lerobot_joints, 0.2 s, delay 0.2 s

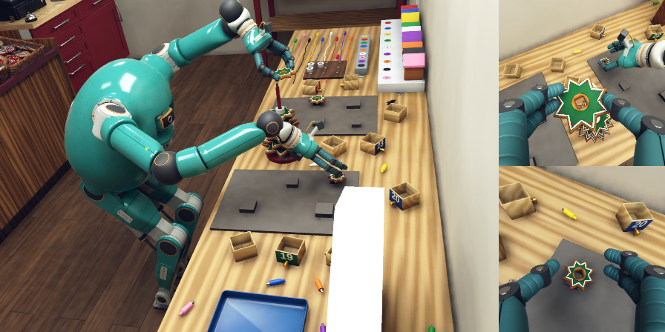R joints 95 61 -42 72 -114 59 -88, 787 -263 73, 70 20 -68, 41 -90 16, 55, tips 0 -37 145, 12 36 146, -12 36 147. L joints 138 35 -59 76 -108 88 -49, 621 -87 286, 63 -25 -73, -47 -88 -10, 49, tips 0 34 146, 12 -30 146, -12 -35 147. Torso joints 349. Base. Camera 920 -1399 866, -27 79 -56, 96 23 -14
{"right_j1.pos": 94.7, "right_j2.pos": 61.2, "right_j3.pos": -42.4, "right_j4.pos": 72.3, "right_j5.pos": -113.7, "right_j6.pos": 59.3, "right_j7.pos": -88.3, "right_grip.pos": 44, "right_thumb_x.pos": 0.0, "right_thumb_y.pos": -36.9, "right_thumb_z.pos": 145.1, "right_index_x.pos": 11.5, "right_index_y.pos": 35.6, "right_index_z.pos": 146.4, "right_middle_x.pos": -11.5, "right_middle_y.pos": 35.6, "right_middle_z.pos": 146.8, "left_j1.pos": 137.8, "left_j2.pos": 34.7, "left_j3.pos": -59.2, "left_j4.pos": 76.3, "left_j5.pos": -108.4, "left_j6.pos": 87.6, "left_j7.pos": -48.7, "left_grip.pos": 39, "left_thumb_x.pos": 0.0, "left_thumb_y.pos": 34.1, "left_thumb_z.pos": 145.5, "left_index_x.pos": 11.5, "left_index_y.pos": -29.5, "left_index_z.pos": 146.2, "left_middle_x.pos": -11.5, "left_middle_y.pos": -35.1, "left_middle_z.pos": 146.9, "t1.pos": 349.1, "forward.pos": 0.0, "left.pos": 0.0, "turn_left.pos": 0.0}

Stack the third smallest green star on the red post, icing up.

{"right_j1.pos": 94.7, "right_j2.pos": 61.2, "right_j3.pos": -42.4, "right_j4.pos": 72.3, "right_j5.pos": -113.7, "right_j6.pos": 59.3, "right_j7.pos": -88.3, "right_grip.pos": 44, "right_thumb_x.pos": 0.0, "right_thumb_y.pos": -36.6, "right_thumb_z.pos": 145.4, "right_index_x.pos": 11.5, "right_index_y.pos": 35.6, "right_index_z.pos": 146.5, "right_middle_x.pos": -11.5, "right_middle_y.pos": 36.0, "right_middle_z.pos": 146.8, "left_j1.pos": 137.9, "left_j2.pos": 33.6, "left_j3.pos": -59.6, "left_j4.pos": 80.0, "left_j5.pos": -108.9, "left_j6.pos": 88.7, "left_j7.pos": -44.0, "left_grip.pos": 27, "left_thumb_x.pos": 0.0, "left_thumb_y.pos": 26.7, "left_thumb_z.pos": 144.8, "left_index_x.pos": 11.5, "left_index_y.pos": -27.2, "left_index_z.pos": 145.8, "left_middle_x.pos": -11.5, "left_middle_y.pos": -26.5, "left_middle_z.pos": 145.3, "t1.pos": 349.1, "forward.pos": -0.1, "left.pos": -0.2, "turn_left.pos": 0.0}
